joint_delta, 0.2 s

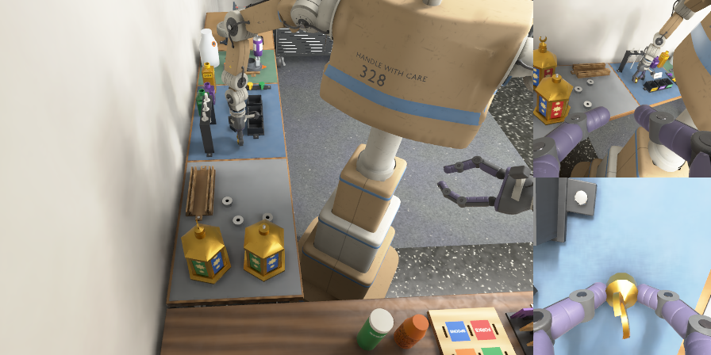R joints -23 68 -54 72 -10 -2 35, 30 -566 28, 1 0 -100, 74 68 1, 20, tips 0 -19 145, 0 17 146. L joints 29 63 -11 123 -68 42 170, 289 183 514, -10 -93 -36, -92 -5 39, 20, tips 0 18 146, 0 -18 146. Torso joints 743. Base. Camera 886 114 1074, -54 -35 -77, -53 85 0

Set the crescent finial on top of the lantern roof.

R476580502632507445505485t500520491i500469485 L500500500499500500499499t500501500i500499500 B500500500
